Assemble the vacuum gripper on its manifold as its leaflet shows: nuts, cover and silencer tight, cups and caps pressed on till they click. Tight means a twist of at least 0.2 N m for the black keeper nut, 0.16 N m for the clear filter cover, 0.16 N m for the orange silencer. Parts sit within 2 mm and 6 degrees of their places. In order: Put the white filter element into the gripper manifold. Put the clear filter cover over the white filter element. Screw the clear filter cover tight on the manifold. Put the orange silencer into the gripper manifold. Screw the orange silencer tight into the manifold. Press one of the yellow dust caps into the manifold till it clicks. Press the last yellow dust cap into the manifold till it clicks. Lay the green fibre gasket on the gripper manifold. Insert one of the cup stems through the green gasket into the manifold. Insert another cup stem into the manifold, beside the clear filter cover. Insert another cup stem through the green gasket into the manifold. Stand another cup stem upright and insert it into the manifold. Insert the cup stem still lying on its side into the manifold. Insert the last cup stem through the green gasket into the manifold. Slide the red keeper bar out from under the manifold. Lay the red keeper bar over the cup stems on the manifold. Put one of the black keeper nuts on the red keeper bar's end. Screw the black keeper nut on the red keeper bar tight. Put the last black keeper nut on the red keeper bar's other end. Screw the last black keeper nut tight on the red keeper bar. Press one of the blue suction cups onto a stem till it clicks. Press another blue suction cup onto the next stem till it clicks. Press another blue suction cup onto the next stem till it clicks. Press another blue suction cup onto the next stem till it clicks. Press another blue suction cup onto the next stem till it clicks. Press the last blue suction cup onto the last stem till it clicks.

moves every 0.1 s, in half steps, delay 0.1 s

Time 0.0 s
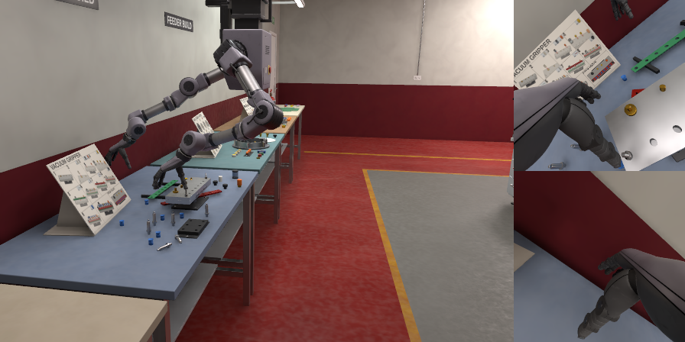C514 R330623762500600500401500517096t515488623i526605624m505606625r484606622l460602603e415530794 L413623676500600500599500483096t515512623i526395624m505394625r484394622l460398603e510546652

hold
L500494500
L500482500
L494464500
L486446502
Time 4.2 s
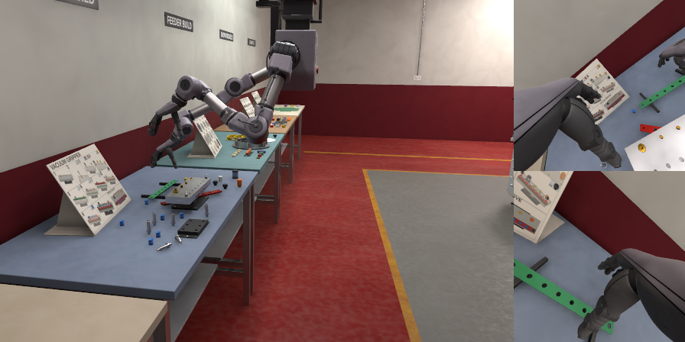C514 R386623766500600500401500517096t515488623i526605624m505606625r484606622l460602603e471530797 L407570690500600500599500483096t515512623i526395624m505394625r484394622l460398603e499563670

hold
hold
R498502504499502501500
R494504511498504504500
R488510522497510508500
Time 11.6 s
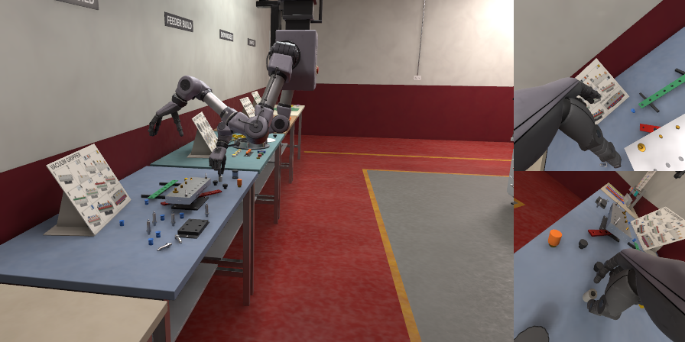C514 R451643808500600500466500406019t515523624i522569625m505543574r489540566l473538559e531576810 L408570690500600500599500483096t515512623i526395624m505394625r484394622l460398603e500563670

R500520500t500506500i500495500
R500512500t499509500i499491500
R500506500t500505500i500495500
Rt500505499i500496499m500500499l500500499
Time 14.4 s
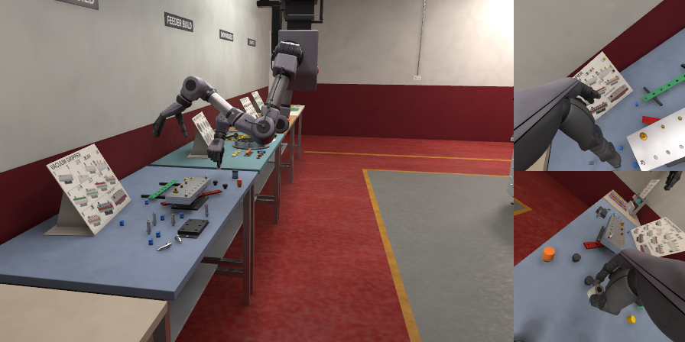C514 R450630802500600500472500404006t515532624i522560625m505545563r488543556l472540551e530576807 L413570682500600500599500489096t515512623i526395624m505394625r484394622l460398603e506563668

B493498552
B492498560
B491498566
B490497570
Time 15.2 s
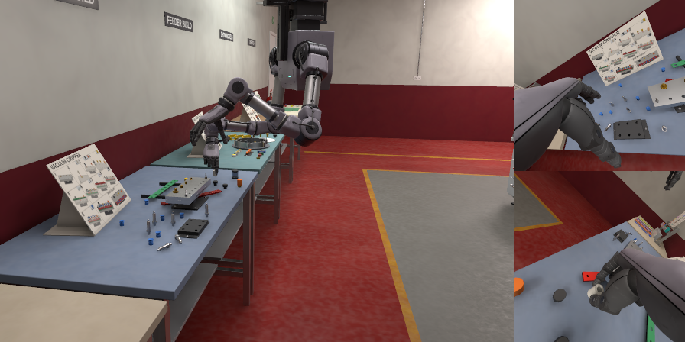C514 R449630765500600500511500401006t515532624i522560625m505545563r488543556l472540551e522576801 L460570640500600500596500528096t515512623i526395624m505394625r484394622l460398603e548563661

B489497586
B489496586
B488496587
B488496588
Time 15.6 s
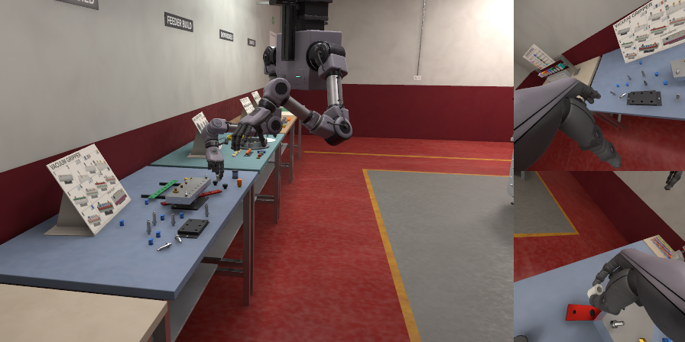C514 R456630742500600500535500406006t515532624i522560625m505545563r488543556l472540551e518576794 L498570623500600500586500551096t515512623i526395624m505394625r484394622l460398603e578563666

B489496586
B489497584
B490497580
B490497577
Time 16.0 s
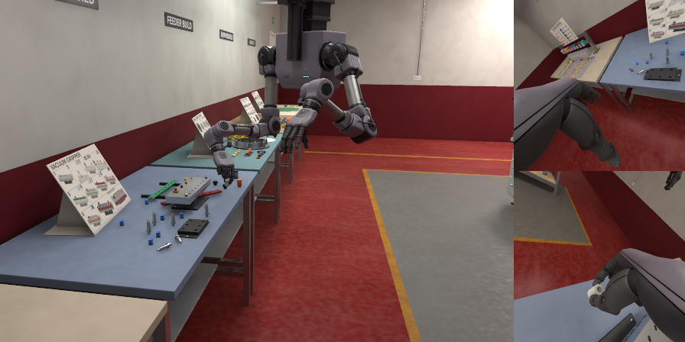C514 R467630724500600500554500416006t515532624i522560625m505545563r488543556l472540551e516576787 L533570617499600500573500568096t515512623i526395624m505394625r484394622l460398603e606563678

B491497572
B491497567
B492498559
B493498553
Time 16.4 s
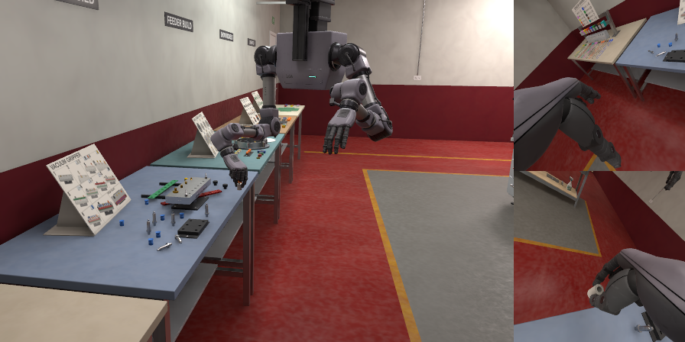C514 R483630707500600500572500431006t515532624i522560625m505545563r488543556l472540551e515576781 L572570619500600500556500583096t515512623i526395624m505394625r484394622l460398603e626563693

B494498546
B495498540
B496499532
B497500525
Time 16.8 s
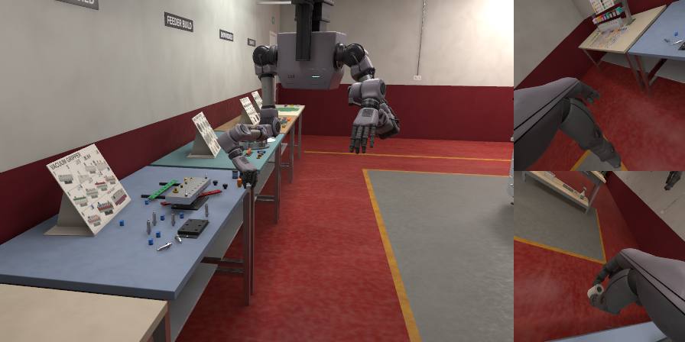C514 R492630700500600500581500441006t515532624i522560625m505545563r488543556l472540551e515576777 L592570624500600500545500590096t515512623i526395624m505394625r484394622l460398603e637563705

Rt501509497 B497500517
hold
hold
hold
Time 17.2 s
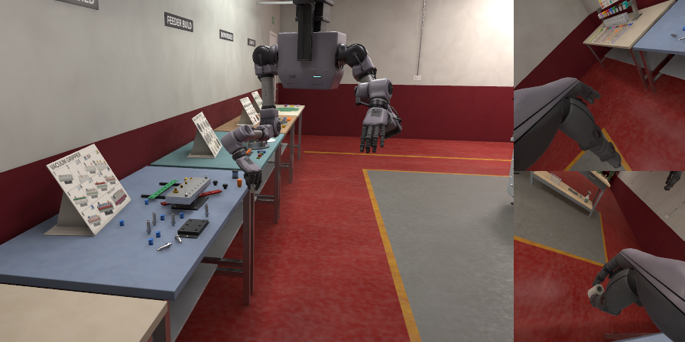C514 R496630698500600500583500444006t514532624i522560625m505545563r488543556l472540551e516576776 L599570626500600500541500591096t515512623i526395624m505394625r484394622l460398603e641563710

hold
hold
R487496498500510500500
R472492496500524500500
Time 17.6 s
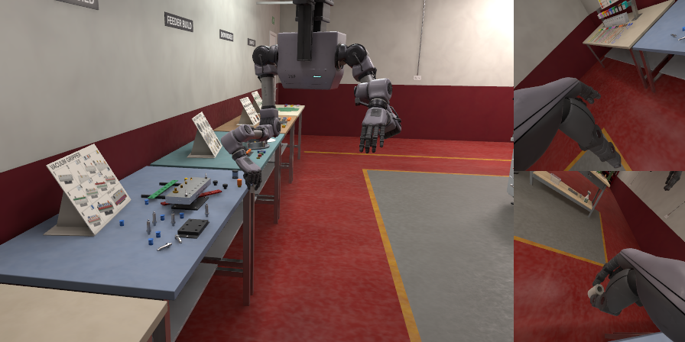C514 R496630698500600500583500444006t514532624i522560625m505545563r488543556l472540551e516576776 L599570626500600500541500591096t515512623i526395624m505394625r484394622l460398603e641563710

R446488496500546500500
R428484494500564500500
R410478492500580500500
R398474489499592501500
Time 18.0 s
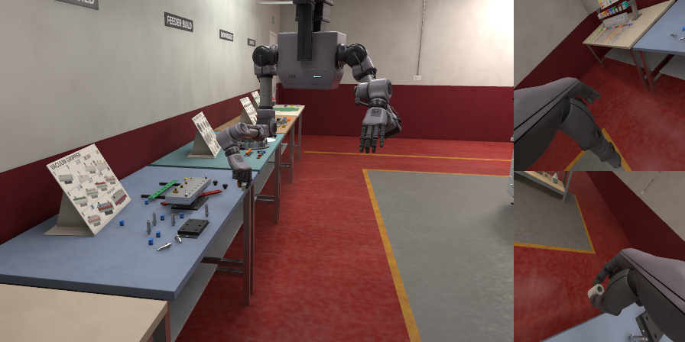C514 R484627697500600501557500418006t514532624i522560625m505545563r488543556l472540551e511577781 L599570626500600500541500591096t515512623i526395624m505394625r484394622l460398603e641563710

R394474490499596501500
R394474490499594501500
R396474489499594501500
R396472489499596501500
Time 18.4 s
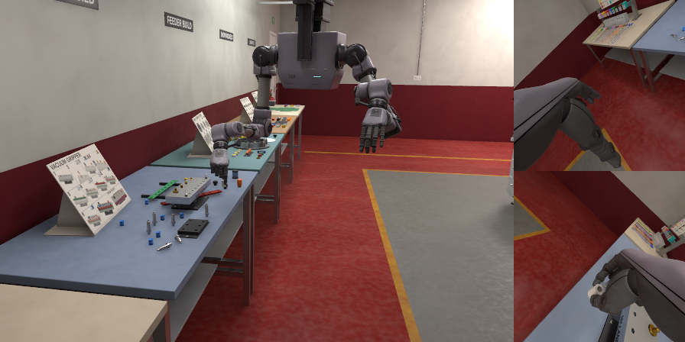C514 R462622695501600500494500400006t514532624i522560625m505545563r488543556l472540551e506577786 L599570626500600500541500591096t515512623i526395624m505394625r484394622l460398603e641563710

R397474490500594503500
R397476490500594503500
R400482488500592503500
R404490489501590501500
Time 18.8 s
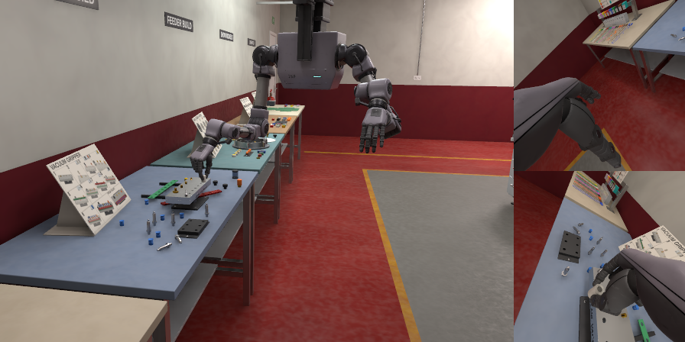C514 R441617693501600499434500425006t514532624i522560625m505545563r488543556l472540551e501576780 L598570626500600500541500591096t515512623i526395624m505394625r484394622l460398603e641563710

R401500489503590503500
R405510491503588503500t503508498
R421518492503574503500
R441522493500556503500
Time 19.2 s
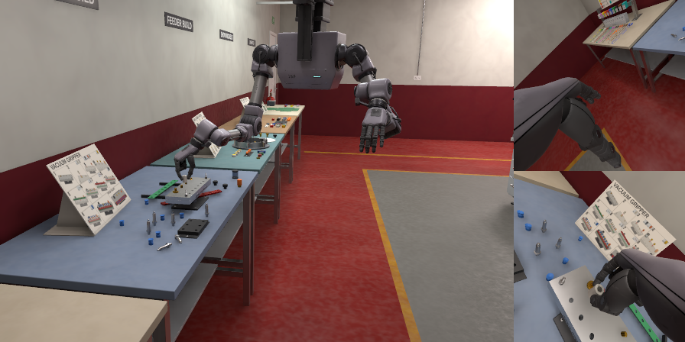C514 R422617691501600500402501478006t515532624i522560625m505545563r488543556l472540551e492572767 L598570626500600500541500591096t515512623i526395624m505394625r484394622l460398603e641563710

R465522495501534501500
R482518498501518501500
hold
hold
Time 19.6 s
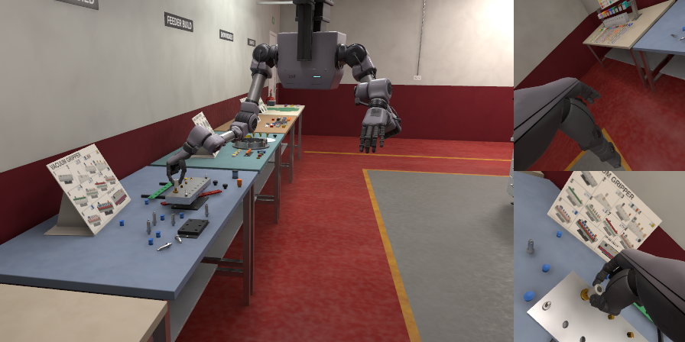C514 R415621690501600500400500499006t515532624i522560625m505545563r488543556l472540551e487567758 L598570626500600500541500591096t515512623i526395624m505394625r484394622l460398603e641563710

hold
hold
R499502499
R496504496
R494504494
